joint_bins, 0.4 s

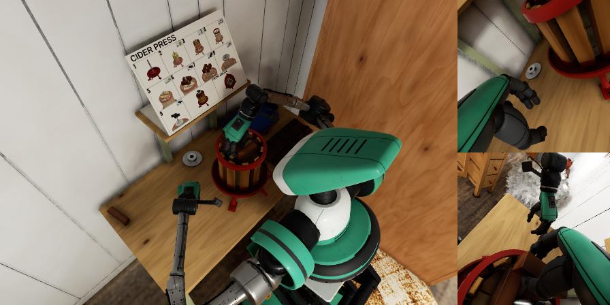R joints 98 33 -54 107 102 -88 -13, 437 -5 327, 1 -2 -100, 2 100 -2, 27, tips 15 26 124, 23 69 125, 6 68 126, -10 42 56, -22 42 51. L joints 110 87 -92 133 89 -51 6, 453 205 191, 7 -5 -100, -74 66 -8, 36, tips 14 -21 124, 24 -72 126, 6 -73 126, -10 -40 66, -22 -39 60. Torso joints 151. Base. Camera -4 471 1168, 43 -42 -80, -71 -70 -1

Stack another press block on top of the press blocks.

125 129 129 128 128 129 125 32 128 128 128 128 128 128 128 128 128 128 128 128 128 128 128 128 127 128 128 128 128 128 98 128 128 128 128 128 128 128 128 128 128 128 128 128 128 128 128 128 128 128
